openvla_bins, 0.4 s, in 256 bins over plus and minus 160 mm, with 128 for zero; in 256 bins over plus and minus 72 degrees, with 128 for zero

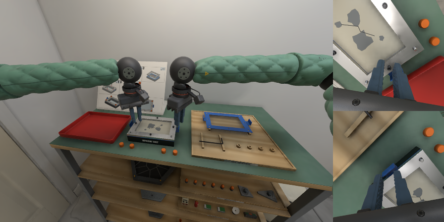R 53 43 513, 0 86 51, -63 40 -67, 20. L -132 35 535, 0 86 52, -88 25 -41, 16. Base. Camera 379, 0 -86 -51

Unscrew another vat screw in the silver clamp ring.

152 127 122 128 146 138 46 136 131 120 128 191 166 37 128 128 128
